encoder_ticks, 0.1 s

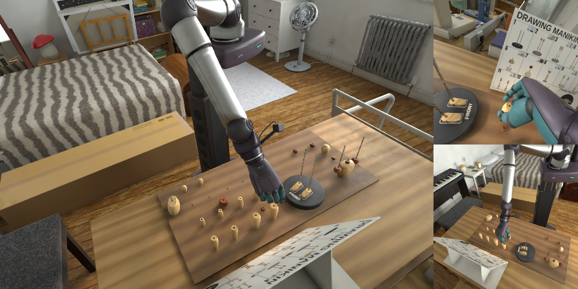R joints 70 79 35 82 1 -1 -33, 539 -348 102, 15 25 -96, 86 -52 0, 12, tips 15 28 124, 15 66 125, 7 43 74, -10 40 66, -21 39 59. Torso joints 880. Base. Camera 763 -793 721, -55 53 -64, 74 67 -8
2841,2942,2443,2977,2062,2032,1667,12,15,28,124,15,66,125,7,43,74,-10,40,66,-21,39,59,880,0,0,2048

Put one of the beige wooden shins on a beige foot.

2867,2916,2412,2979,2118,1999,1723,12,15,28,124,15,66,125,6,43,73,-10,40,66,-21,39,60,880,0,0,2048
